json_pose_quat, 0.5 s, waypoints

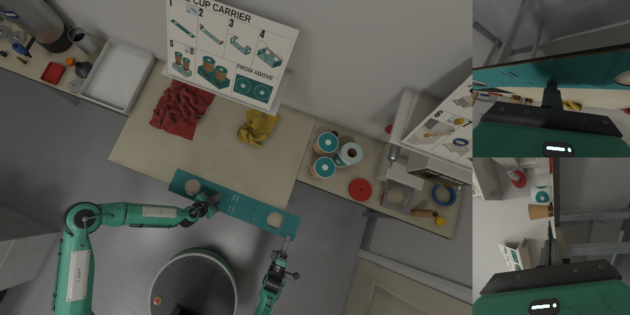R 611 -309 796, 100 1 0, 0 -13 -99, 2. L 670 58 798, 61 -36 -71, 50 86 -1, 0. Base. Camera 662 -25 1973, 18 7 -98, 37 -93 0
{"right": {"position": [0.611, -0.309, 0.796], "rotation": [0.467, -0.534, 0.466, -0.529], "gripper": 0.002}, "left": {"position": [0.670, 0.058, 0.798], "rotation": [0.369, 0.238, 0.892, -0.104], "gripper": 0.000}, "base": [0.000, 0.000, 0.000]}

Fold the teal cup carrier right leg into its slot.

{"right": {"position": [0.612, -0.294, 0.847], "rotation": [0.286, -0.649, 0.286, -0.644], "gripper": 0.000}, "left": {"position": [0.669, 0.058, 0.795], "rotation": [0.366, 0.238, 0.894, -0.104]}, "base": [-0.001, 0.001, 0.000]}
